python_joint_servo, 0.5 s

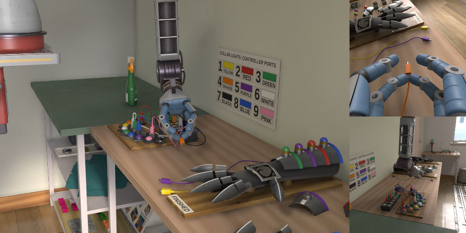R joints -13 75 101 -61 57 -86, 569 -92 87, -19 -80 -57, -94 31 -12, 26, tips 18 -21 146, 18 21 147, -18 9 144, -18 -7 144. Torso joints 599. Base. Camera 81 -1144 451, 39 88 -26, 92 -40 1
arm.servo_j([-0.229, 1.305, 1.767, -1.073, 1.002, -1.495])
arm.gripper.move(0.026)
arm.move_thumb(0.018, -0.021, 0.146)
arm.move_index(0.018, 0.021, 0.147)
arm.move_middle(-0.018, 0.009, 0.144)
arm.move_ring(-0.018, -0.007, 0.144)
torso.move(0.599)
base.move(0.000, 0.000, 0.000)

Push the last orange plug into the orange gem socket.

arm.servo_j([-0.312, 1.066, 1.959, -1.079, 0.957, -1.128])
arm.move_middle(-0.019, 0.001, 0.140)
arm.move_ring(-0.018, -0.003, 0.142)
